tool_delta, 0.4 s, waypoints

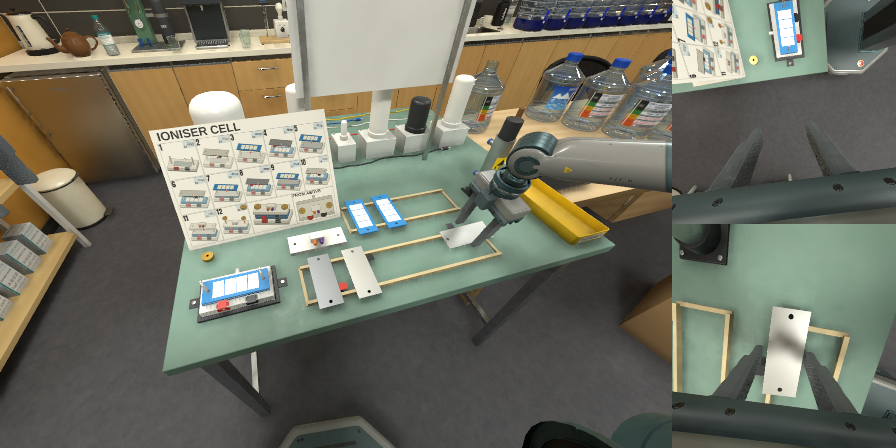R 361 510 478, -4 99 17, 29 17 -94, 65. L -453 220 281, 0 100 0, 28 0 -96, 66. Base. Camera 1336, 0 71 70, 100 0 0

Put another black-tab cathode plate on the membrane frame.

R500501505500500500500 L500500500500500500500 B500500500
